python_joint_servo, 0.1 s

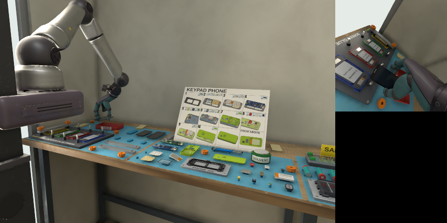R joints -21 54 -20 95 -108 -57 42, 510 169 894, 1 0 -100, -3 100 0, 51, tips 15 14 124, 24 79 126, 6 79 125, -10 41 59, -21 41 53. Torso joints 766. Base. Camera -368 -639 1130, 89 43 -17, 44 -90 2
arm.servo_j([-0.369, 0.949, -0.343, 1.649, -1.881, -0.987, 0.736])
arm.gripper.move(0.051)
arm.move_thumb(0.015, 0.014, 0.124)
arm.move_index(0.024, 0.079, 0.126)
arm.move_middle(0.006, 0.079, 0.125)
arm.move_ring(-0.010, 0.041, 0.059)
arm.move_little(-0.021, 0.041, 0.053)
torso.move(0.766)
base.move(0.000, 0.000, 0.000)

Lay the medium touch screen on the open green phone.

arm.servo_j([-0.485, 0.885, -0.285, 1.781, -1.787, -0.861, 0.729])
arm.gripper.move(0.036)
arm.move_thumb(0.015, 0.020, 0.124)
arm.move_index(0.024, 0.075, 0.125)
arm.move_middle(0.006, 0.076, 0.125)
